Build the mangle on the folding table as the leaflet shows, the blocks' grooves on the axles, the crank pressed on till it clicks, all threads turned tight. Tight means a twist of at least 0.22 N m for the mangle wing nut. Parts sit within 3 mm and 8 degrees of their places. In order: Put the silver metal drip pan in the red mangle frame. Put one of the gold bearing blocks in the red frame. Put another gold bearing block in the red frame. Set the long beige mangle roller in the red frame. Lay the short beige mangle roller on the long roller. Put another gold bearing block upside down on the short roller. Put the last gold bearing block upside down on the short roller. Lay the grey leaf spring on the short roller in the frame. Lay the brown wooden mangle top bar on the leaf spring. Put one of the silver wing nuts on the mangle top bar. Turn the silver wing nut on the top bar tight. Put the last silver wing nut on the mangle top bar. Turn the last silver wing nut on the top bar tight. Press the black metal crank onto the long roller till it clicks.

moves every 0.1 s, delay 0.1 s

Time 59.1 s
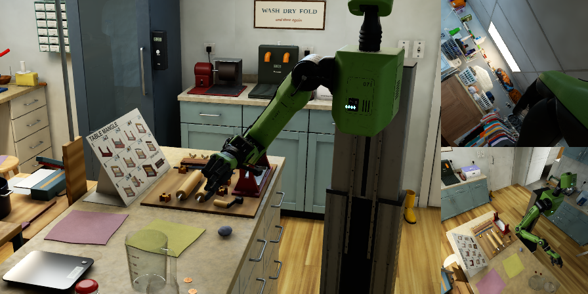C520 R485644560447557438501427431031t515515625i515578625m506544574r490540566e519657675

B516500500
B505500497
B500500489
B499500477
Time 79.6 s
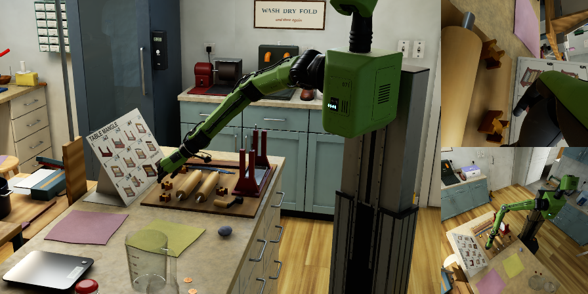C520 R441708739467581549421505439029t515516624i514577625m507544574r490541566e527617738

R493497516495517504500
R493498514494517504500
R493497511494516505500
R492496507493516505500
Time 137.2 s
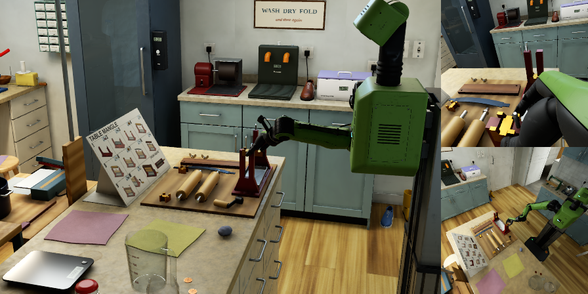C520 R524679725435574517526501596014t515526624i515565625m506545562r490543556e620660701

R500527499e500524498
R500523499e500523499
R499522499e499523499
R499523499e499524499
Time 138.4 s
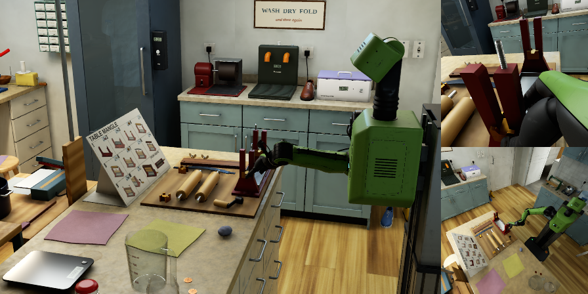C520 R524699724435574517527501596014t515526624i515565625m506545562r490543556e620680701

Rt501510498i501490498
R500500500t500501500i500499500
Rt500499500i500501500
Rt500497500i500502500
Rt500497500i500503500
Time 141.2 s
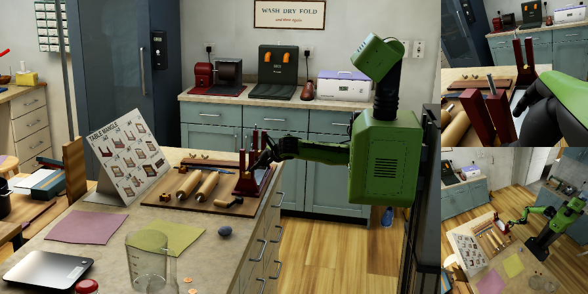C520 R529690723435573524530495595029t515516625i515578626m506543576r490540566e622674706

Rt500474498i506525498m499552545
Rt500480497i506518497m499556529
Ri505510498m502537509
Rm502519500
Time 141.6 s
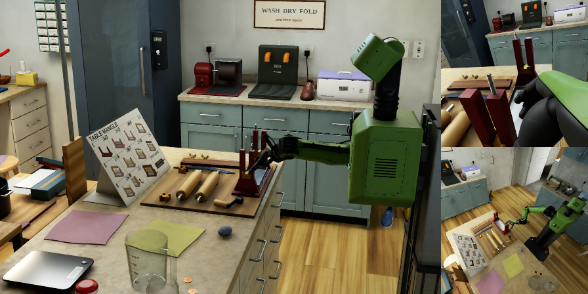C520 R529690723435573524530495595094t515490623i521604625m505595626r490540566e622674706

Rt500499500
Rm501504500
R501501499t500510502i500496501m500495500
R505507493498500496500t500517501i500488501m500488500
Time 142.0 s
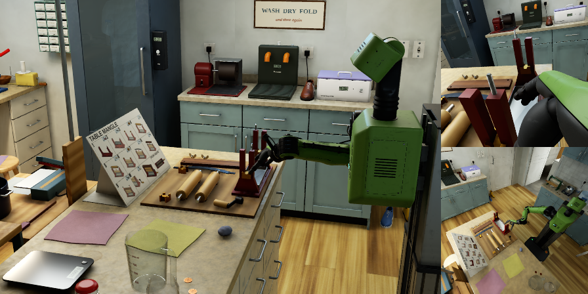C520 R529690723435573524530495595096t515488623i524606624m506606625r490540566e622674706

R511514486497500492500t500513501i500488501m500488500
R515520478495499488500t500511500i500488500m500488500
R516524472494497486500i500489500m500488500
R512524469493494486500t500506500i500491500m500490500
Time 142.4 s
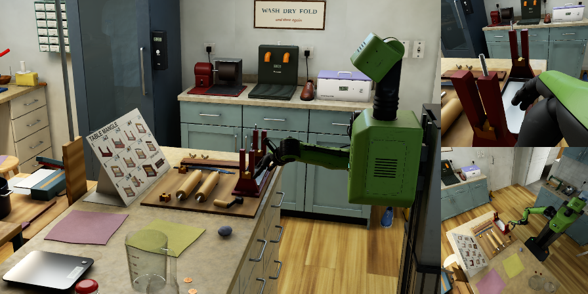C520 R534697716445581519528497596072t515504625i524591626m506592625r490540566e622681699

R506522469493490486500t500505500i500496500m500495500
R497518471494487488500t500502500i500501500m500499500
R488514474495485491500t500508500i500497500m500497500r500500499
R480510480497483494500t500501500i500499500m500499500r500500501
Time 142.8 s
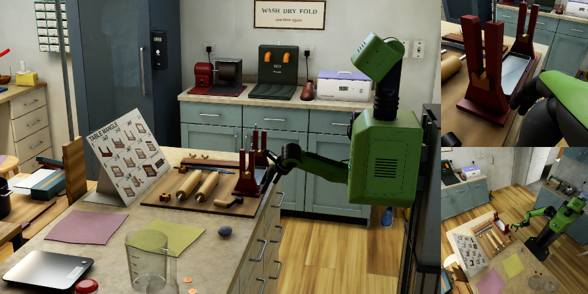C520 R536706703459591504513502599060t515509625i524585626m506584625r490540566e618691689

R475506485500482496500t500508499i500495499m500495499r500500499
R471502491502482497500t500497500i500500499m500501500r500500501
R469500495504482498500i500501500m500501500
R468498500505482498500
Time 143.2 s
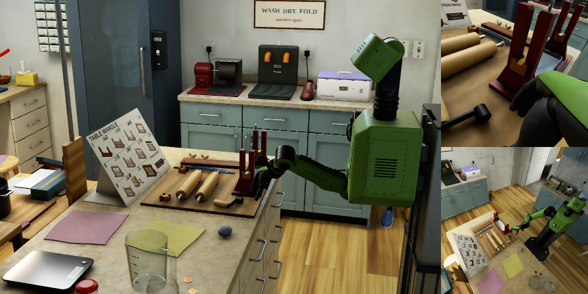C520 R525708698466594495488501599053t515514624i524582625m506582625r490540566e610696683

R469497505507483498500t500498500
R471496510508484497500
R472496513509485497500
R473495516510485496500
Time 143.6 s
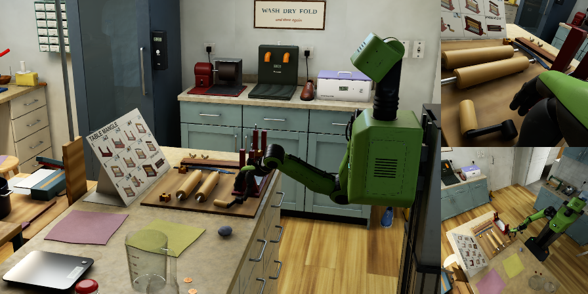C520 R512707701471596497464492593058t515510625i524584625m506583625r490540566e601696682

R475495518511486495500
R476495520511487494500
R477495521511487494500
R479496521511487493500
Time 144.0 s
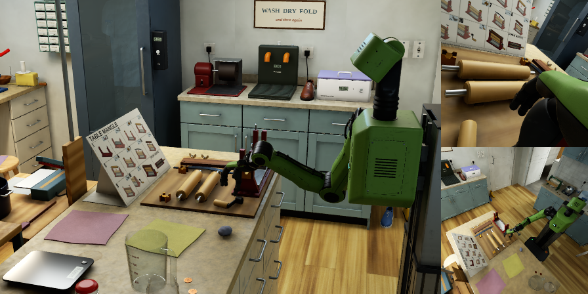C520 R502705709479598507445482581058t515510624i524584625m506583625r490540566e592694683

R480497520511487492500
R481498518510488491500
R483498516510488491500
R484500513509488490500
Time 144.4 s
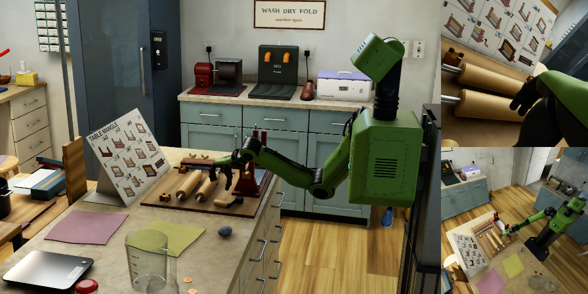C520 R494704717489598519428479567058t515510624i524584625m506583625r490540566e583691683

R485501511508488489500
R485501510508487489500
R486502508508487489500
R487502507507487489500
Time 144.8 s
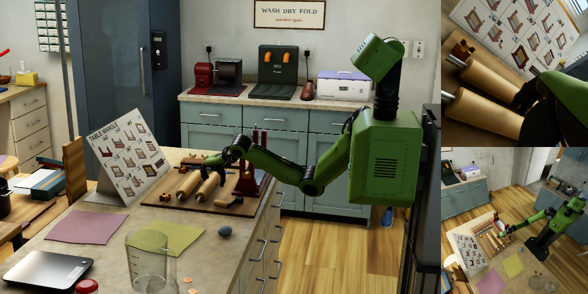C520 R488704722500596530415485550058t515510624i524584625m506583625r490540566e575687682

R488502506507488489500
R490501505506489490500
R492501505505490491500
R494500504504492494500
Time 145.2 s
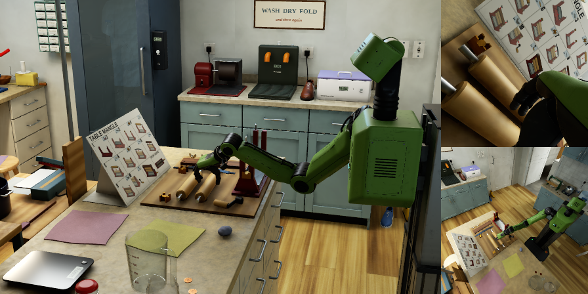C520 R483705725509592539406496533058t515510624i524584625m506583625r490540566e568684681

R496500503503495496500
R498500501501497498500
R500500500500499499500
hold
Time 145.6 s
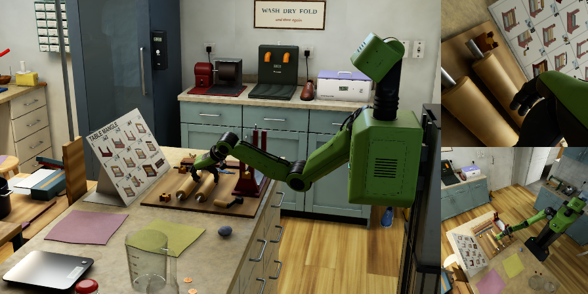C520 R482705727512590543404500527058t515510624i524584625m506583625r490540566e566683681

hold
R501506503500500500500
R501512506501500500500
R502516507
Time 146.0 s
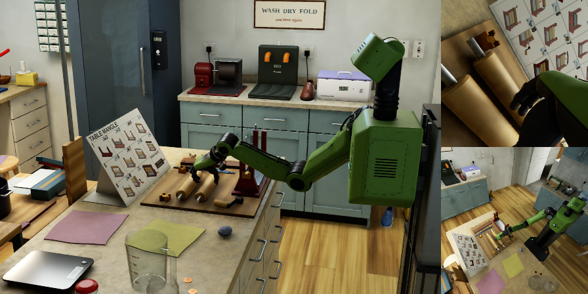C520 R482708728512589543404500527058t515510624i524584625m506583625r490540566e567683681

R502516507501500500500
R502515506
R502512505
R501507503
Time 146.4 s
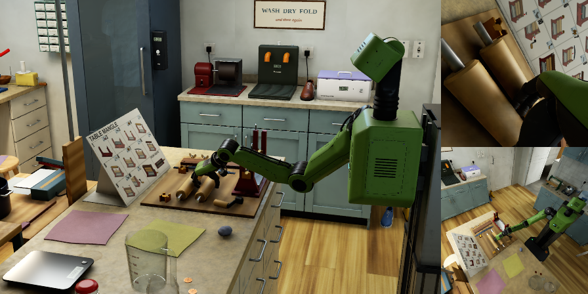C520 R483714730512589544404500527058t515510624i524584625m506583625r490540566e568684681

hold
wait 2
Rt500508500i500492500m500492500
Rt500512500i500488500m500488500
Rt500512500i500488500m500488500
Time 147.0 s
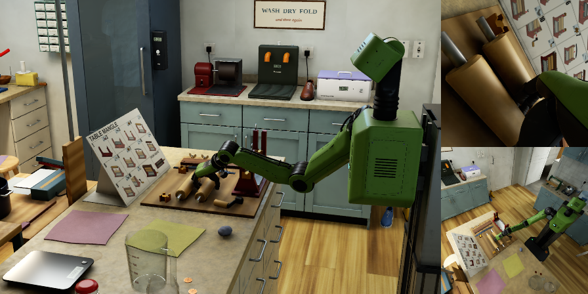C520 R483715731512589544404500527051t515513625i524580626m506579625r490540566e569684681

Rt500511500i500488500m500488500
Rt500504499i500498499m500497499
R501500500t502518496i499493498m500492497r500500497
Rt503531490i498488496m499486494
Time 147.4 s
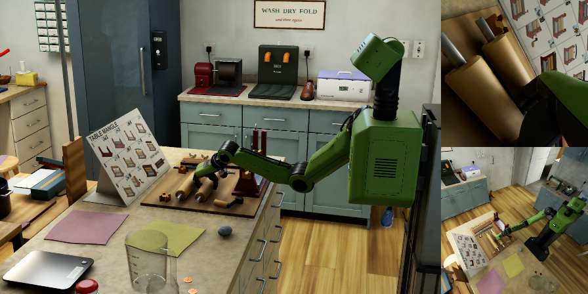C520 R483715731512589544404500527038t515519625i524572625m507573626r490540566e569684681

Rt503534489i498485496m499483494r500500497
Rt503535488i498482495m499480493r500500497
Rr500500497
hold
Rr500500497
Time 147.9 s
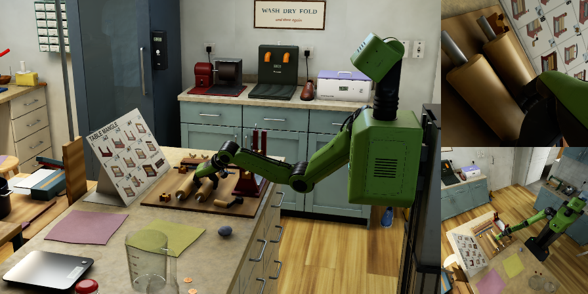C520 R483715731512589544404500527036t515521624i524571625m506573625r490541560e569684681

hold
R500499500
Rr500501498
R500498500
hold
Rr500501499
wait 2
R499492500500500497500
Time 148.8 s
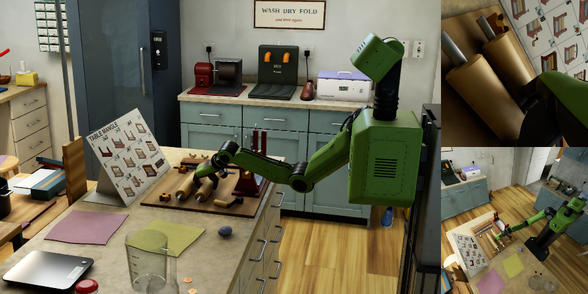C520 R483715731512589544404500527036t515521624i524571625m506573625r490542557e569684681

R498484500499500494500
R496474499499500494500
R495467497499500495500
R494457497499499497500
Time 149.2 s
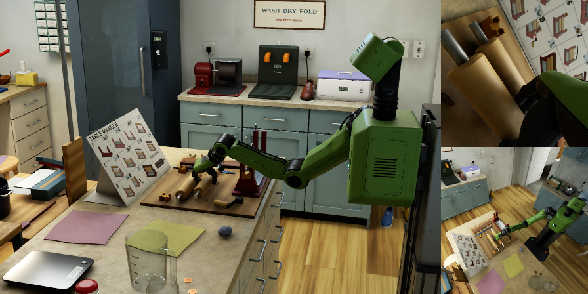C520 R482706731519589542404508526036t516521624i524571625m506573625r490542557e563679682

R493450497499499498500
R494445496499499498500
R497444494498499498500
R500444491498498497500
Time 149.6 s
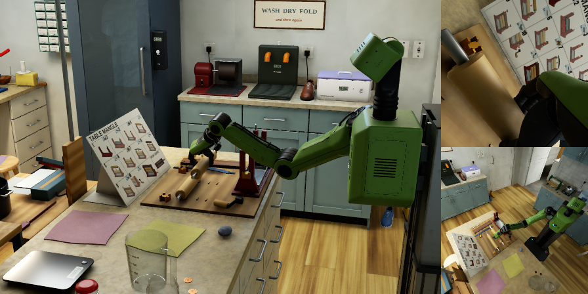C520 R480685729521589541404512525036t516521624i524571625m506573625r490542557e554669683

R503446490498498496500
R504452491498497497500
R505458493499497498500t501535488r500501499
R505467495501497499500
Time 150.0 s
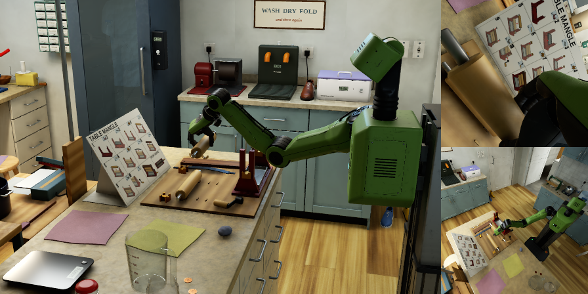C520 R481665726524589540404517520036t516521624i524571625m506573625r490543556e548659684

R504476497501498500500
R502487498501499500500
hold
hold
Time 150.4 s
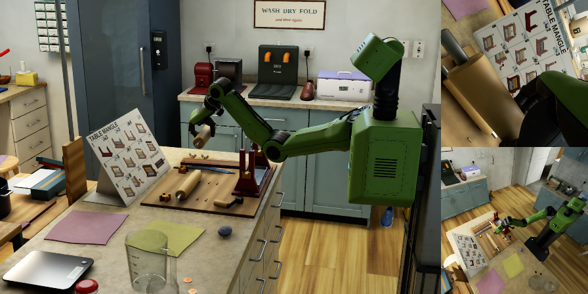C520 R482659725523588541403516518036t516521624i524571625m506573625r490543556e547657684

hold
R501498499
Rt500535488i498483496
R502498499
R502498499
hold
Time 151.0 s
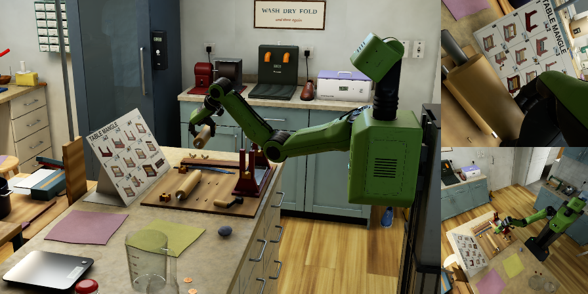C520 R482659725523588541403516518036t515521624i523571625m506573625r490543556e547657684

hold
B500500496
B500500484
B500500467
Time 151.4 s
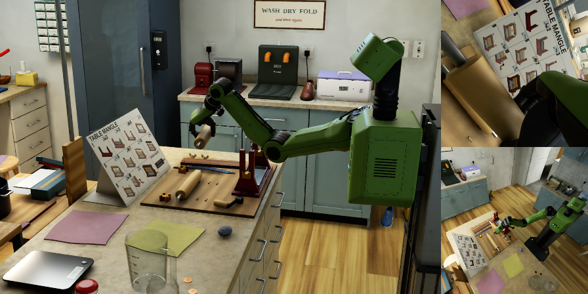C520 R483659726523588541403516519036t515521624i523571625m506573625r490543556e548657685

B500500450
R503498501 B500500439
B500500432
R501497499 B500500431
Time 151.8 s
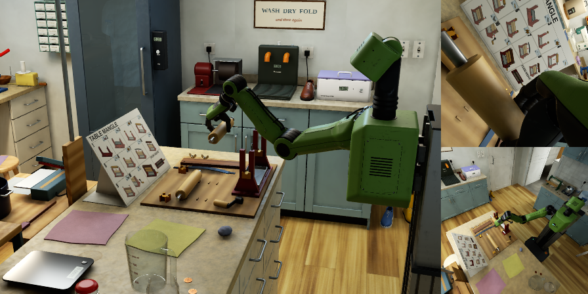C520 R505659745529588537407516534036t515521624i523571625m506573625r490543556e565657696

B500500435
B500500443
B500500456
B500500471
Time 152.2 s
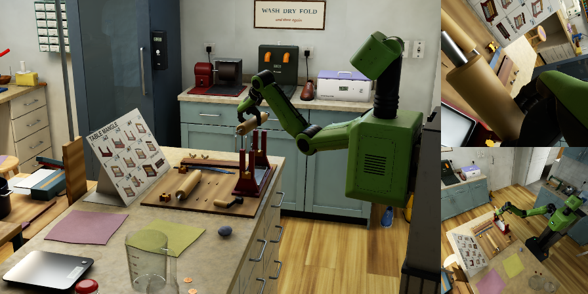C520 R534659764535588531415516550036t515521624i523571625m506573625r490543556e583657704

R499498498
R498498497
hold
hold
